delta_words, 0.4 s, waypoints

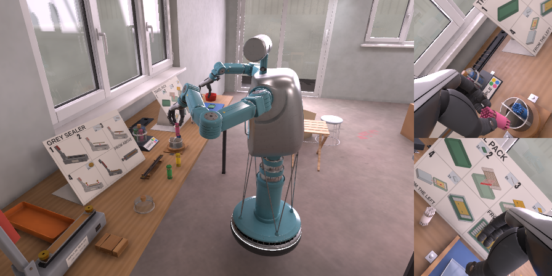R -21 577 1887, 0 100 0, -98 0 18, 40, tips 15 19 124, 21 74 125, 5 74 125. L -163 567 1368, 0 100 0, 85 0 -52, 18, tips 15 -30 124, 21 -63 125, 4 -63 125. Base. Camera 741, 0 43 90, 100 1 0

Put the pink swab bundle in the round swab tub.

R right 0 open 1t500500500i500500500m500500500 L left 4 down 7 away 8 tipaway 0 close 15t500493498i500505498m500502499 B500500500
